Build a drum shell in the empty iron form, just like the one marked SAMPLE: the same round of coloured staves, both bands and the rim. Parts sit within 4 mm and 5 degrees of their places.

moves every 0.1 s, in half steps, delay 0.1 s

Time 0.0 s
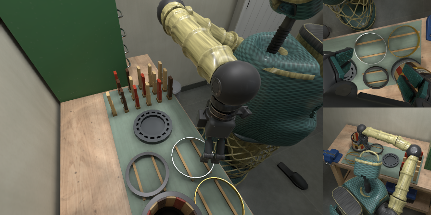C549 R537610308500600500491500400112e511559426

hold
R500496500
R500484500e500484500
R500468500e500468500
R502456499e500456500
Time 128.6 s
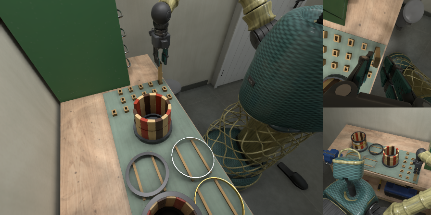C549 R501622437500600500592500539029e567507519

hold
hold
hold
R501496497
R502480499
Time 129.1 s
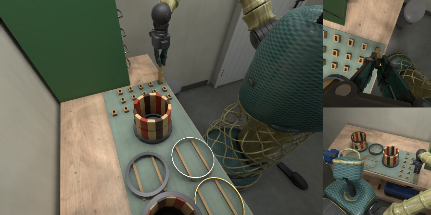C549 R501623437500600499592500539013e567507520

R500458496500498500500
R493434483500492500500
R483424464502480499500
R472442440503454501500
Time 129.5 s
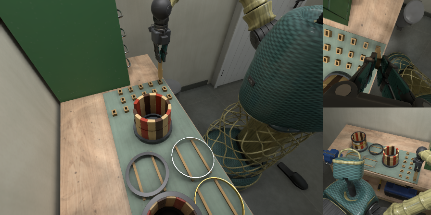C549 R500615436500600499591501541013e569505520

R463470422500432500500
R458490418500418500500
R459498419500414500500
R461500418500414500500
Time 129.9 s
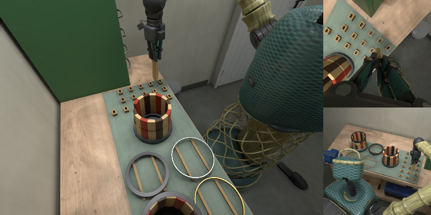C549 R493606421500600500563500577013e560508512

R463500417498414501500
R461502418498414501500
R460502421498414501500
R462500420500412500500
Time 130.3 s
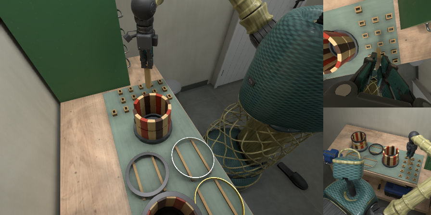C549 R485606404500600500504500600013e546517502

R464500419500412500500
R461500418499414503500
R461500418499414503500
R462500420498414501500
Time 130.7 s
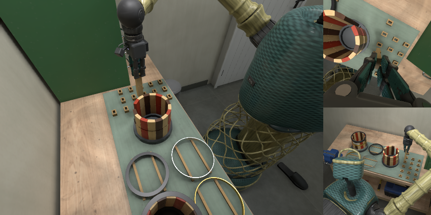C549 R476606386500600500442500582013e534526489

R462502420500414500500
R461504418501414502500
R466508415499420503500
R483522424498440501500
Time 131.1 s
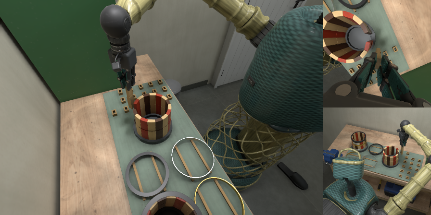C549 R467606369500600501405500530013e525536474

R501536439498464501500
R516540465498484501500
R523534489
R517520501
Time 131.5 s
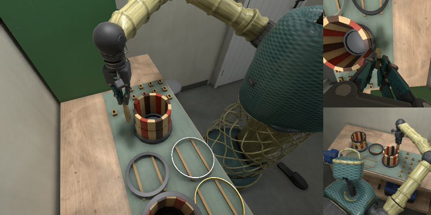C549 R466613356500600500400500500013e520543463

R508506502500500500500
hold
hold
R503500501
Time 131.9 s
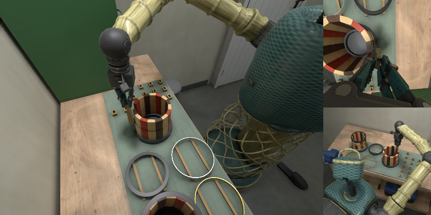C549 R468615356500600500400500499013e520543464

R507500500
R512500500
R513500499
R512500500
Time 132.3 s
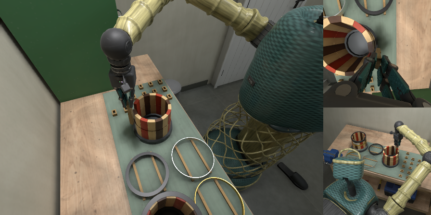C549 R470616356500600500400500499013e521543465

R512500500
R512500500503500501500
R512500500
R511500498
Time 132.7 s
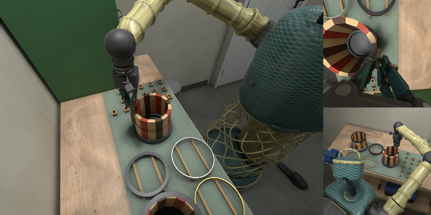C549 R472616356500600500400500499013e521542465

R511500498
R509500499
R507500500
R504500500
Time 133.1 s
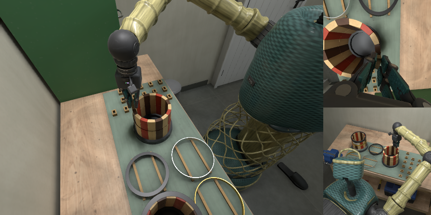C549 R474616356499600501400499499013e521541465

R503502501
R502504499
R500504500
R500506500
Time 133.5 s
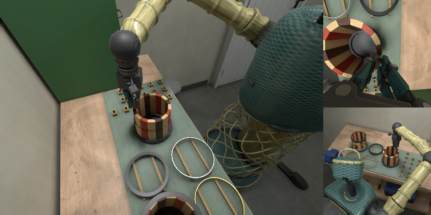C549 R475617356499600501400499499013e521541466

R500508500
R502510499
R502508499
R500506500
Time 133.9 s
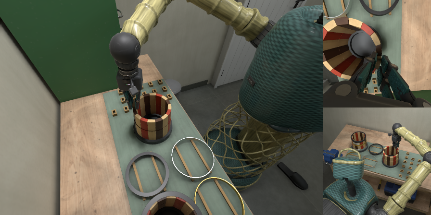C549 R475618356499600501400499499013e521542466

hold
hold
hold
R502500499500500500514
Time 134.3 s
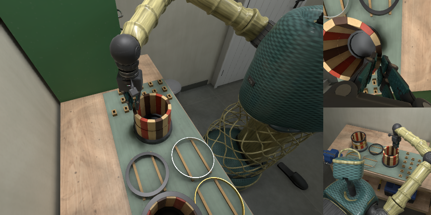C549 R475619356499600501400499499013e521542466

hold
hold
hold
R510484497500500500495
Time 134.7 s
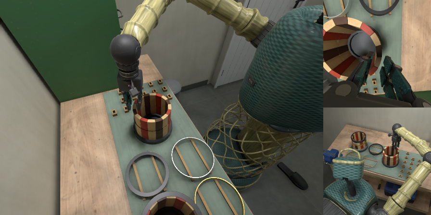C549 R475619356499600501400499499027e521542466

R530460492
R562452480500496500500
R596468466500488500500
R617488459500478500500
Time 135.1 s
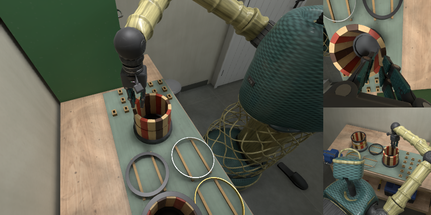C549 R482613354499600501400499498022e523538466

R623498457500472500500
R624500459499470498500
R626500458499470498500
R626500458501470497500
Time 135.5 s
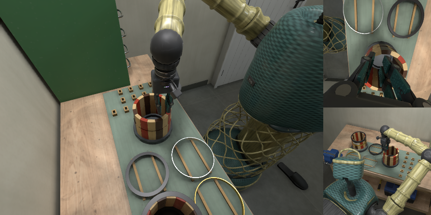C549 R507611345499600500402499480022e525533463

R626500458501468497500
R625506456499468498500
R622516458499470498500
R606544463501470497500
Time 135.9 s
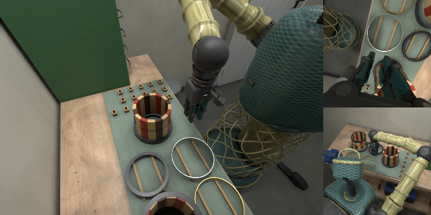C549 R531612338499600500408499461022e527529454

R579582472501470497500
R545608485499476498500
R518610494499486498500
R506598499
